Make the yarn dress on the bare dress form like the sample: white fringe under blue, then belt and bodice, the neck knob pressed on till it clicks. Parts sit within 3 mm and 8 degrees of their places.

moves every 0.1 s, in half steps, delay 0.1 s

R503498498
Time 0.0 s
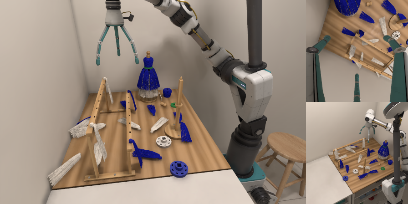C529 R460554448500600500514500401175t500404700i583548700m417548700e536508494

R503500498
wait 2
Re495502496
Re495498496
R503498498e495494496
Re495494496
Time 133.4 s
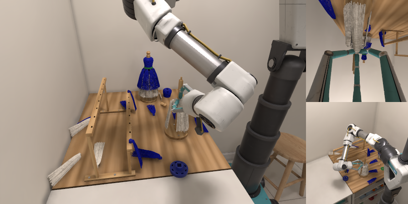C529 R528580400487540591410457506007t500489699i509506699m493504698e493493390

hold
Rt500506498
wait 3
R502498503
hold
hold
R505500509498500501500
R510504513497500502500
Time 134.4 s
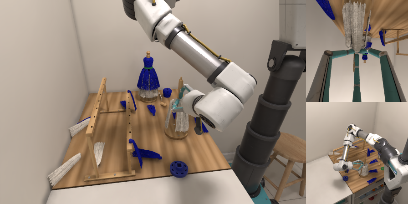C529 R528580400487540591410457506008t500488699i509505698m493504698e493493390

R510506513
R508508509
R505508504
R504510502
hold
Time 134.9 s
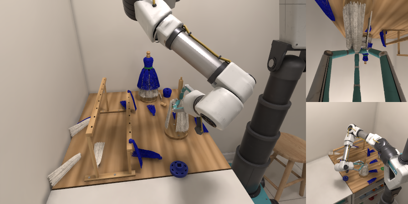C529 R529582402487541590410456507008t500488699i509505698m493504698e493493391

R501504502498500501500
R501500502
hold
hold
hold
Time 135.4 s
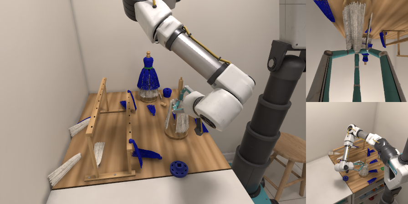C529 R529583402487541590411456507008t500488699i509505698m493504698e493494390

hold
hold
hold
hold
hold
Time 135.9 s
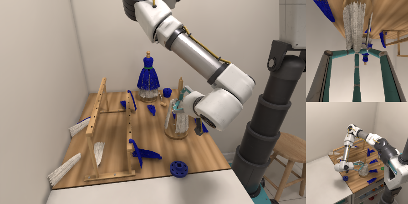C529 R529583402487542590411456507008t500488699i509505698m493504698e493494391

hold
hold
hold
hold
hold
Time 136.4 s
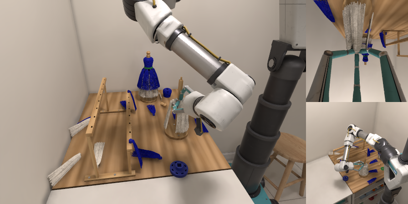C529 R529583402487542590411456507008t500488699i509505698m493504698e493494391

hold
hold
hold
hold
hold
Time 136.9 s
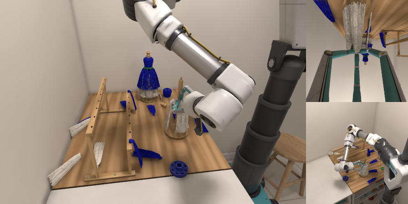C529 R529583402487542590411456507008t500488699i509505698m493504698e493494391

hold
hold
hold
hold
hold
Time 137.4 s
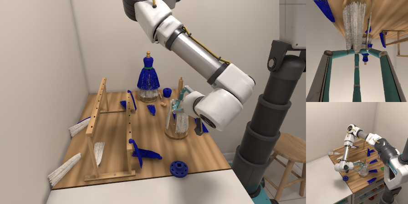C529 R529583402487542590411456507008t500488699i509505698m493504698e493494391

hold
hold
hold
hold
hold
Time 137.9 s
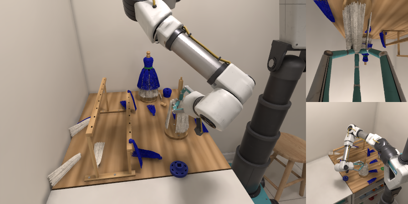C529 R529583402487542590411456507008t500488699i509505698m493504698e493494391

Rm504497498
hold
hold
hold
hold
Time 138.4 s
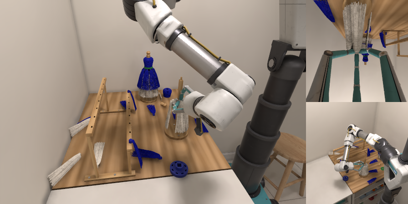C529 R529583402487542590411456507008t500488699i509505698m492503698e493494391

hold
hold
hold
hold
hold
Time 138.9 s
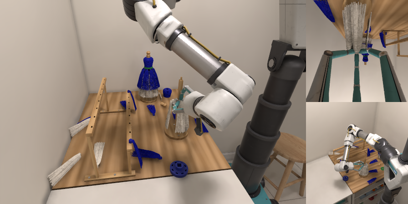C529 R529583402487542590411456507008t500488699i509505698m492503698e493494391

hold
R503502501
R503504501t500505499i494495498m504498499
R504506502t500502499i498498499m501499499
Rt500499500i501500500m499500500
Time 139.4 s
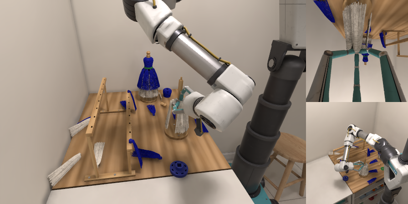C529 R529584402487542590411456507008t500488699i510506699m492504698e493494390

R504500502t500499500i501501500m499501500
R503496501i500500499
R504494495t500499500m499500500
R503492489t500496500i502501500m497501500
R505486476
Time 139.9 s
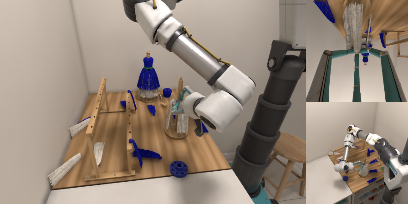C529 R529584401487542590411456507011t500486699i511506698m491504698e493494390

R503480464498498497500e503494485
R476468449491490480500t500496500i504502500m495504500e494472501
R444458438483480462500i504502501m494504501
R408454444475466443500i504502501m495504501
R388456456470456434500t500499501
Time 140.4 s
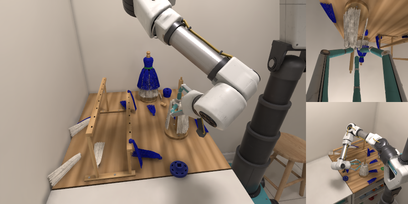C529 R524579392487548587406467504025t500480699i516509699m484509699e492491389

R377460469468450431500
R373464475467444434500
R373466478466440436500
R372468481466436441500
R371468484466432444500
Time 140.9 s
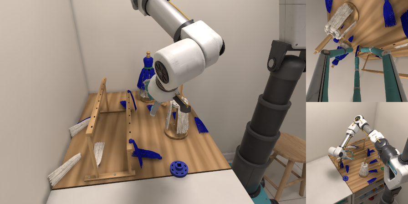C529 R497574383488573567406513468027t500479700i517510700m483510699e488475413

R372470485466430448500
R372470485466426453500
R372470485466424457500e515464588
R372472485465420462500
R374474484465420467500
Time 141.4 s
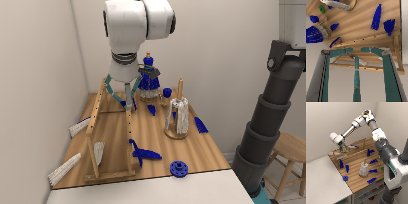C529 R474570378489589545436528428027t500479700i517510700m483510699e489467428

R375478486465418471500
R375482486467416478500
R377494485465414483500e510496534
R379510486465412487500e506506522
R385534487464412493500e502514512
